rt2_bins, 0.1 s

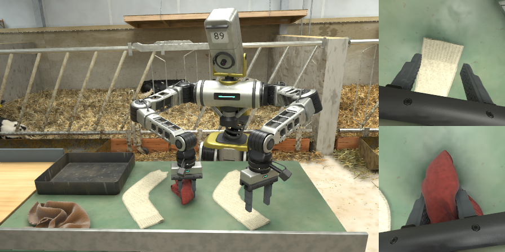R 486 -83 835, 0 0 -100, 33 -94 0, 34. L 577 173 892, 0 0 -100, 71 -70 0, 62. Base. Camera 1376 198 1406, -91 -27 -31, -28 96 -3

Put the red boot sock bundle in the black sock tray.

0 128 128 128 128 128 128 189 128 128 128 128 128 128 111 128 128 128
